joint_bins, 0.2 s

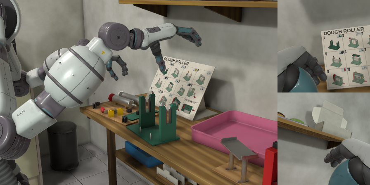R joints 9 44 35 121 53 -53 20, 611 -558 1236, 68 19 -71, 73 -27 63, 119, tips 21 -14 152, 30 130 154, 6 130 155. L joints 21 28 -14 124 8 -73 61, 661 210 994, 37 -31 -87, -87 -44 -22, 52, tips 22 -22 153, 30 -94 154, 6 -95 154. Torso joints 548. Camera 60 -1564 1433, 36 89 -28, 93 -38 -1

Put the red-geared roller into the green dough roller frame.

123 135 121 126 128 136 107 255 128 128 128 128 128 128 128 128 128 132 130 112 130 109 111 123 112 128 128 128 128 128 128 128 128 128 128
